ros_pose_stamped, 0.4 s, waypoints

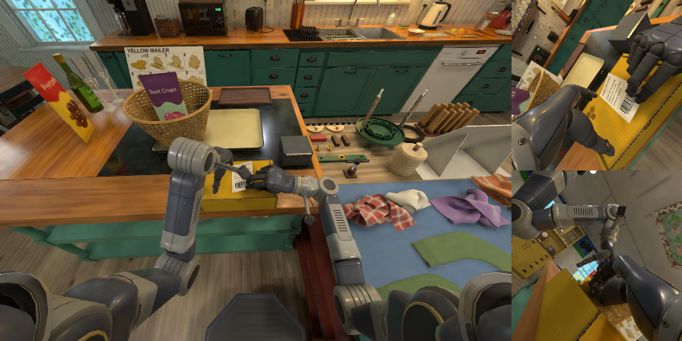R 457 18 101, 25 86 -44, -17 49 86, 0, tips 15 41 124, 24 52 125, 6 51 126, -10 43 56, -22 42 51. L 481 106 123, 7 13 -99, -96 26 -3, 96, tips 15 12 123, 24 -104 125, 6 -106 125, -10 -40 66, -21 -39 60. Base. Head 0 49. Camera 111 0 578, 65 0 -76, 0 -100 0
right_pose: {position: {x: 0.4568, y: 0.0178, z: 0.1013}, orientation: {x: -0.009, y: 0.850, z: 0.505, w: 0.152}}
right_gripper: {position: 0.0000}
right_thumb: {thumb_x: 0.0151, thumb_y: 0.0407, thumb_z: 0.1238}
right_index: {index_x: 0.0237, index_y: 0.0517, index_z: 0.1247}
right_middle: {middle_x: 0.0058, middle_y: 0.0514, middle_z: 0.1257}
right_ring: {ring_x: -0.0099, ring_y: 0.0432, ring_z: 0.0557}
right_little: {little_x: -0.0219, little_y: 0.0420, little_z: 0.0507}
left_pose: {position: {x: 0.4813, y: 0.1062, z: 0.1233}, orientation: {x: -0.606, y: 0.792, z: 0.030, w: 0.068}}
left_gripper: {position: 0.0960}
left_thumb: {thumb_x: 0.0149, thumb_y: 0.0121, thumb_z: 0.1229}
left_index: {index_x: 0.0239, index_y: -0.1044, index_z: 0.1248}
left_middle: {middle_x: 0.0061, middle_y: -0.1064, middle_z: 0.1254}
left_ring: {ring_x: -0.0098, ring_y: -0.0401, ring_z: 0.0657}
left_little: {little_x: -0.0214, little_y: -0.0391, little_z: 0.0598}
base: {forward: 0.0000, left: 0.0000, turn_left: 0.000}
head: {pan: 0.000, tilt: 0.861}

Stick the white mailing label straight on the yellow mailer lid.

right_pose: {position: {x: 0.4560, y: 0.0174, z: 0.1016}, orientation: {x: -0.009, y: 0.849, z: 0.505, w: 0.152}}
right_gripper: {position: 0.0003}
right_thumb: {thumb_x: 0.0152, thumb_y: 0.0525, thumb_z: 0.1200}
right_index: {index_x: 0.0222, index_y: 0.0459, index_z: 0.1223}
right_middle: {middle_x: 0.0055, middle_y: 0.0461, middle_z: 0.1230}
right_ring: {ring_x: -0.0100, ring_y: 0.0435, ring_z: 0.0555}
right_little: {little_x: -0.0215, little_y: 0.0420, little_z: 0.0507}
left_pose: {position: {x: 0.4954, y: 0.0956, z: 0.1018}, orientation: {x: -0.605, y: 0.790, z: 0.085, w: 0.058}}
left_thumb: {thumb_x: 0.0149, thumb_y: 0.0122, thumb_z: 0.1228}
left_index: {index_x: 0.0239, index_y: -0.1049, index_z: 0.1247}
left_middle: {middle_x: 0.0061, middle_y: -0.1066, middle_z: 0.1254}
left_little: {little_x: -0.0211, little_y: -0.0391, little_z: 0.0599}
head: {pan: -0.001, tilt: 0.861}
